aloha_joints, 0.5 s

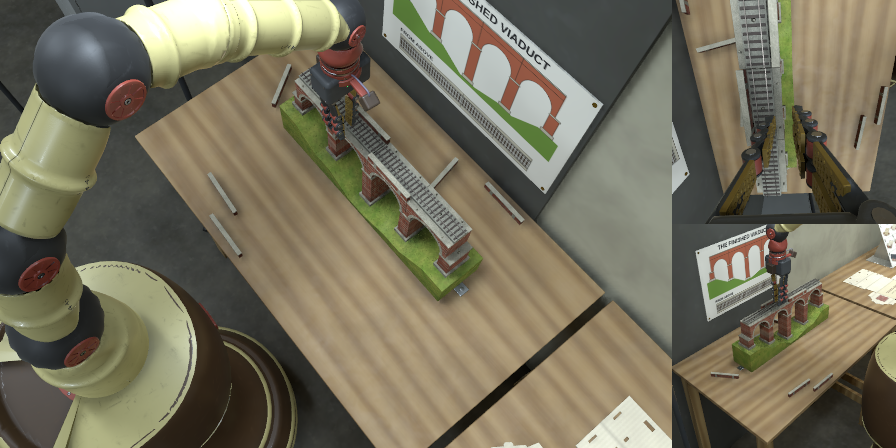R joints -7 13 29 88 0 50 -82, 610 72 253, 1 -1 -100, -100 2 -1, 22. Torso joints 258. Base. Camera 223 -429 1298, 22 31 -93, 78 -63 -3
[-0.125, 0.232, 0.502, 1.530, -0.007, 0.866, -1.425, 0.17, 0.258, 0.000, 0.000, 0.000]

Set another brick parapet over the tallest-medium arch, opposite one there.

[-0.189, 0.091, 0.622, 1.761, 0.002, 0.665, -1.358, 0.17, 0.258, 0.000, 0.000, 0.000]
